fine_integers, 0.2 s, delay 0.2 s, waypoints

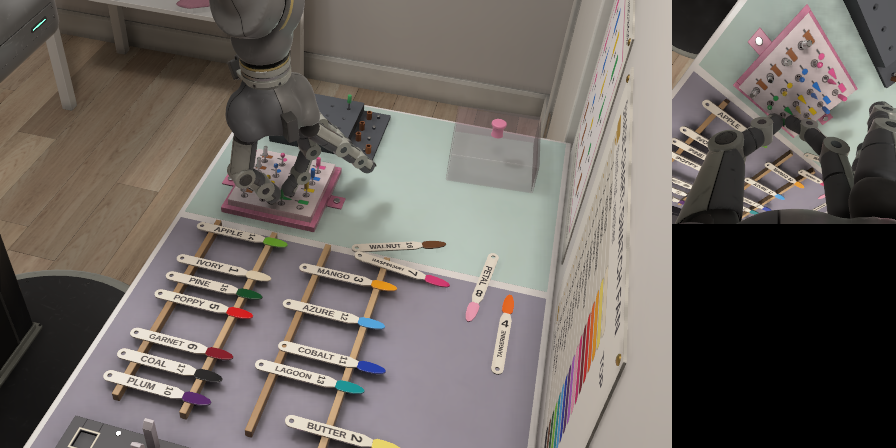R 529 30 53, 6 5 -100, 72 69 8, 2, tips 0 -14 176, 30 114 166, 0 11 179, -30 118 163. Base. Camera 799 -741 739, -18 71 -68, 96 26 3
52876,3034,5318,12194,28592,1128,229,0,-1414,17591,3034,11401,16590,0,1145,17888,-3034,11751,16321,0,0,0

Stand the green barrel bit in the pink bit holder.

52841,3021,5371,12150,28584,1104,1161,0,-1814,17591,3034,11867,16197,0,1545,17788,-3034,12114,16059,2,0,0
